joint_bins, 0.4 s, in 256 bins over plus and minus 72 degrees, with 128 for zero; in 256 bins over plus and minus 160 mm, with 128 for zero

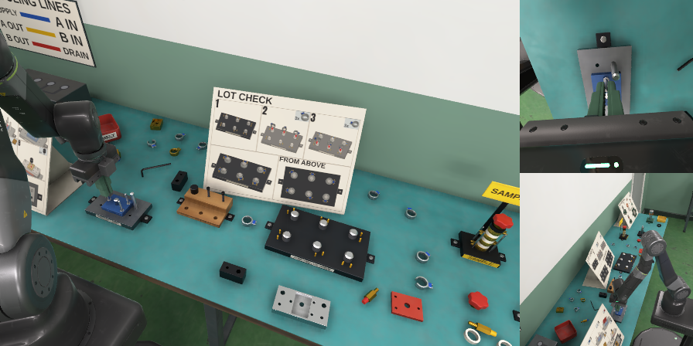R joints -35 38 112 0 29 -57, 394 151 69, 0 0 -100, 100 2 0, 4. Torso joints 482. Base. Camera -40 -415 716, 70 23 -68, 36 -93 5

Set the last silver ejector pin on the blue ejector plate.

128 129 128 128 127 128 0 128 128 128 128
